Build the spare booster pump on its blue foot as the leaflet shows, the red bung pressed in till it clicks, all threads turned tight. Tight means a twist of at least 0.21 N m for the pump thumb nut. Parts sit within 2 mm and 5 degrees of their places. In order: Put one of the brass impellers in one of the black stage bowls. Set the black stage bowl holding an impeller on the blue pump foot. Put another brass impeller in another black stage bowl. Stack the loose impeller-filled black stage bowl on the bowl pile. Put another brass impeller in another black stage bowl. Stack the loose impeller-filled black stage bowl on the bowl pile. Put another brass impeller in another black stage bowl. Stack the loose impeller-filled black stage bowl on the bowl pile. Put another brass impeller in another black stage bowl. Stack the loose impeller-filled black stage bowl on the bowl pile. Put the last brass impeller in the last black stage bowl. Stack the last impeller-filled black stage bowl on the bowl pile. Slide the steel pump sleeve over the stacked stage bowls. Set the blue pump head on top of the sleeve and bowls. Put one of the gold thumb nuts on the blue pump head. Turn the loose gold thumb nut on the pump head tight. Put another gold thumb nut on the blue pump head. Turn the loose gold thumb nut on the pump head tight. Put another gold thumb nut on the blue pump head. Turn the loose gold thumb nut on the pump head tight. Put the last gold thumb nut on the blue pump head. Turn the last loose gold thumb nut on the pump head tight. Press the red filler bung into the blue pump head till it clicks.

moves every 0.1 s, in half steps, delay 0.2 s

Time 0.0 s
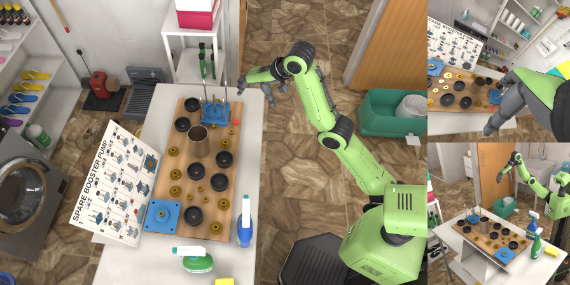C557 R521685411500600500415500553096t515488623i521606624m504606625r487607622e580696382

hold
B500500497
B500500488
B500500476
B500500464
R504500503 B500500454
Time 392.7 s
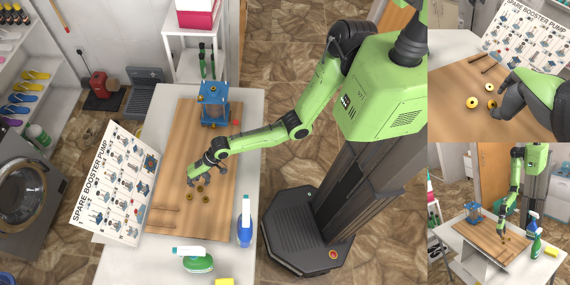C557 R466780380502599485401500488024t515520624i515574625m506544575r490540566e559722409

R500526500
R500512500
R500504500
hold
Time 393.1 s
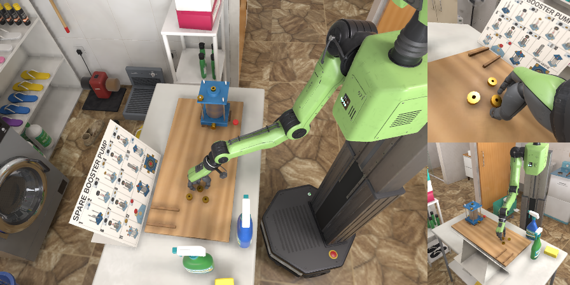C557 R466788380502599485401500489024t515520624i515574625m506544575r490540566e557721409

hold
Rt500504500i500496500
Rt500508500i500492500
Rt500504500i500496500m500500499r500500499
Ri500498500m501500500r500500501
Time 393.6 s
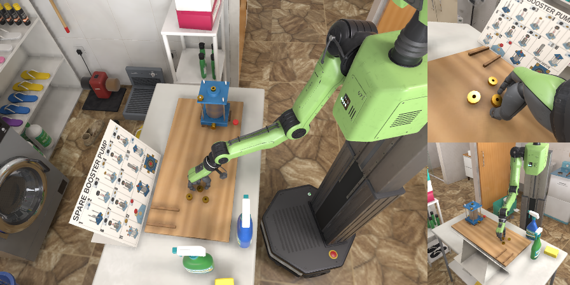C557 R465788380502599485401500489023t515520624i515573625m506544575r490540566e557721409

Rt500503500i500495500r500500501
Ri500495500
hold
Rt500501500m499500500r500500499
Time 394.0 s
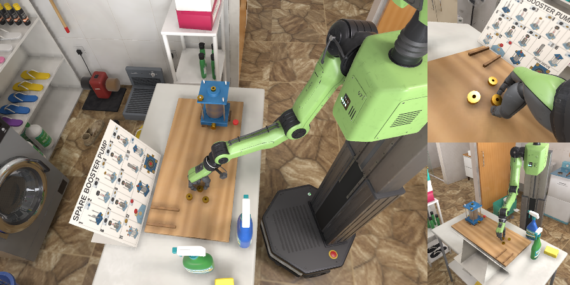C557 R465788380502599485401500489016t515525624i515568625m507543574r490540566e557721409

Rt500505499i501493498m499500498r500500498
Rt501510498i502489497m500500497r500500497
Rm500500497r500500497
Rt500511497i501489497m500500497r500500497
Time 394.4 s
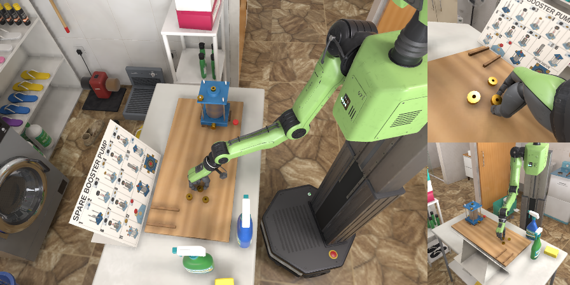C557 R465788380502599485401500489013t515526624i515565625m506544573r490540565e557721409

Rm500500497r500500497
Rm500500497r500500497
Rm500500497r500500497
hold
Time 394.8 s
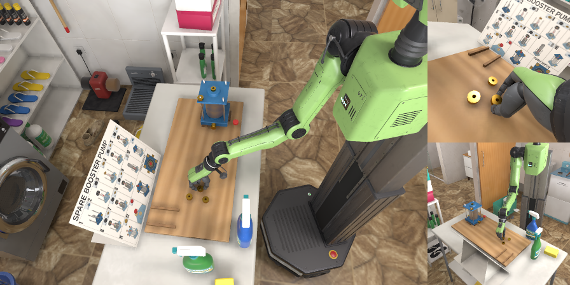C557 R466788380502599485401500489012t515527624i515565625m506544569r490540562e557721409

Rm500500497r500501497
hold
Rm500500497r500501498
hold
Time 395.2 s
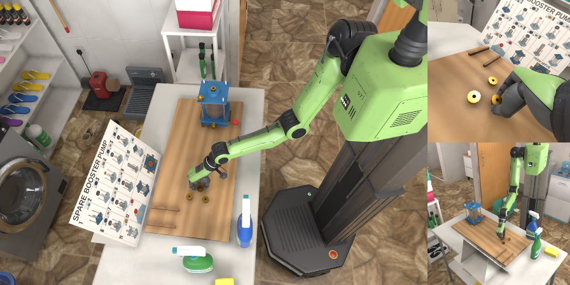C557 R466788380502599485401500489012t515527624i515565625m506544566r490541558e557721409

Rm500501498r500501499
hold
hold
R498484501
R497468508500502500500
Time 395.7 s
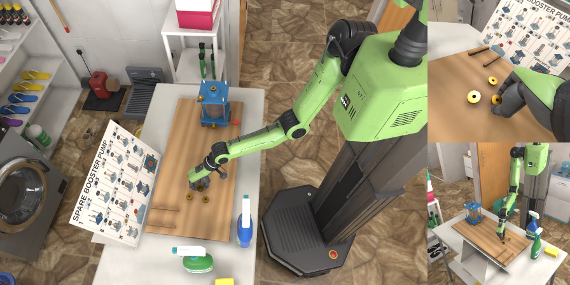C557 R466788380502599485401500489012t515527624i515565625m507545563r490542556e557721409

R491460536500510496500
R489458566500520491500
R483456587500528491500
R484458596501532488500
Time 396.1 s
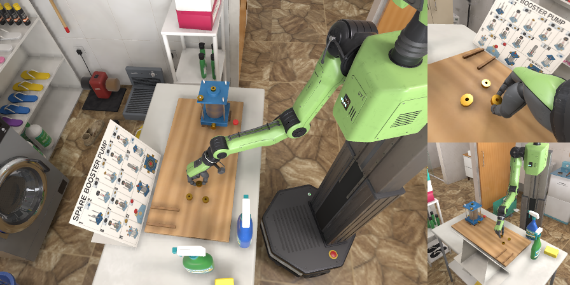C557 R464782385503599485400502494012t515527624i515565625m507545563r490542556e557721411

R486456597502534490500
R488454596503534492500
R492452594503536492500
R492450591502536495500
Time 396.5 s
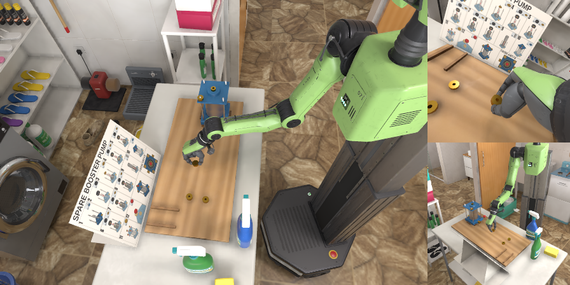C557 R461772405506598484402509518012t515527624i515565625m507545563r490542556e555721422

R494450590503536496500
R497448587503536496500
R499444581503536496500
R502444580504536498500
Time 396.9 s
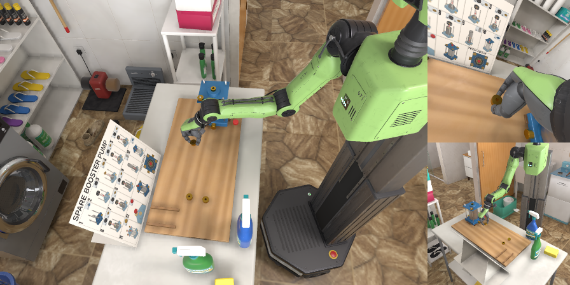C557 R460762424506598483411513544012t515527624i515565625m507545563r490542556e552719434

R505444576504534500500
R508444574504534503500
R509446572504536503500
R512448568504536503500
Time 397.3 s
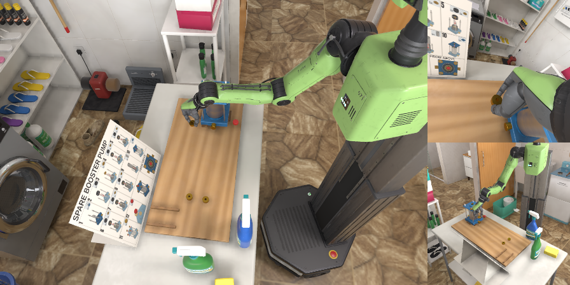C557 R460748443501599484428511568012t515527624i515565625m507545563r490542556e549715447

R512452563504536503500
R513460561504536503500
R513466561504536503500
R514470558504536503500
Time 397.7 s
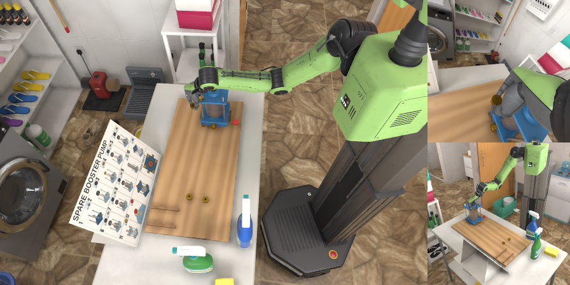C557 R462739455495599487446509584012t515527624i515565625m507545563r490542556e548712454

R516476557504536503500
R516482557503536501500
R515488555503536501500
R515494555504536503500
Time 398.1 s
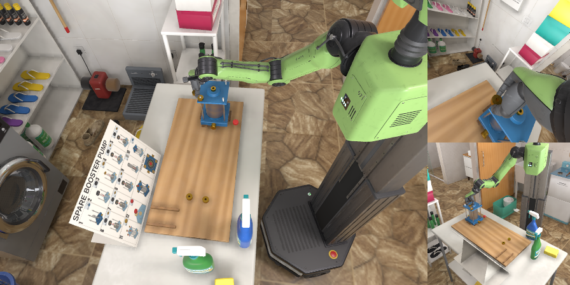C557 R465733468490599490470506595012t515527624i515565625m507545563r490542556e547707461

R517502556504534503500
R519510555503536501500
R521516554503536501500
R520518553503534501500
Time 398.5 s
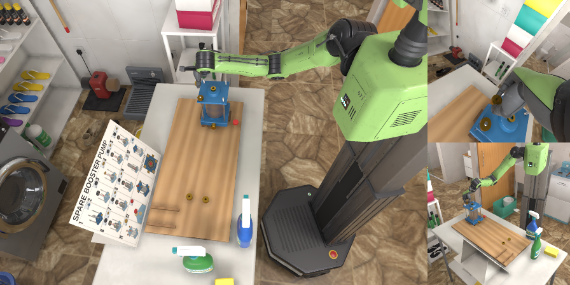C557 R468734481486599496500504600012t515527624i515565625m507545563r490542556e547703466

R518516545502528499500
R514512533502522499500
R511506521503514501500
R506502512
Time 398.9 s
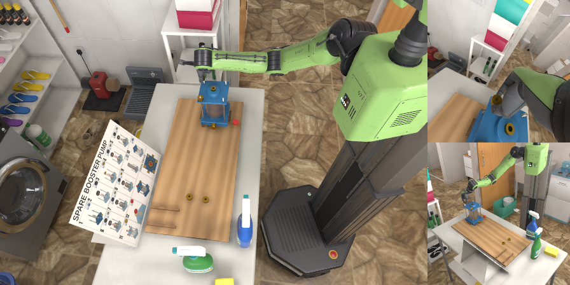C557 R471737491486599501521503598012t515527624i515565625m507545563r490542556e546701469

hold
hold
R502498499500500500500
hold
hold
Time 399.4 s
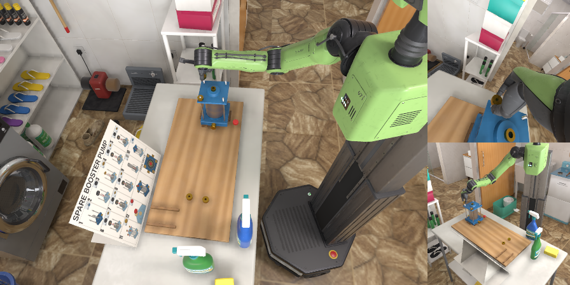C557 R472737492485599502524502597012t515527624i515565625m507545563r490542556e547701469

R499500498
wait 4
R500506500
R499510498498502501500
R501512497
R500510500501498502500
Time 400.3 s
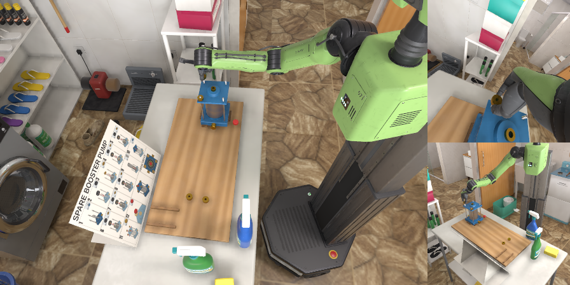C557 R472738492485599502524502597012t515527624i515565625m507545563r490542556e547701469

R500508500
R500506500500498500500
hold
hold
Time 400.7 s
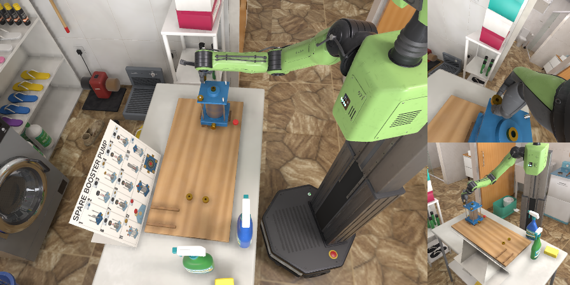C557 R472740492484599501524502597012t515527624i515565625m507545563r490542556e548702469

hold
hold
hold
R500508500500496500500
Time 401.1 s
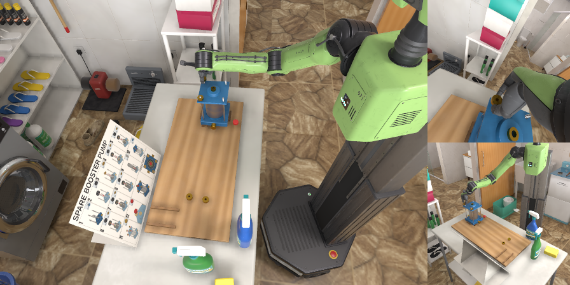C557 R472741492485599501523503597012t515527624i515565625m507545563r490542556e548702469

R500516500500494500500
R502514499
R499508498500496500500t500508498i501492498r500501499
R499504498t500503500i500497500r500501500
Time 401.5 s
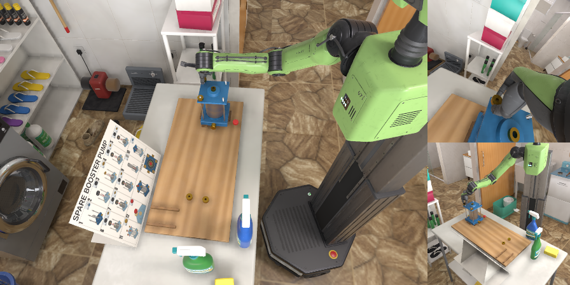C557 R472743492485599501521503598012t515527624i515565625m507545563r490542556e549703469

Rt500499500i500501500r500499500
Rt500498500i500502500r500499501
Rt500496500i500503500
Ri500503500
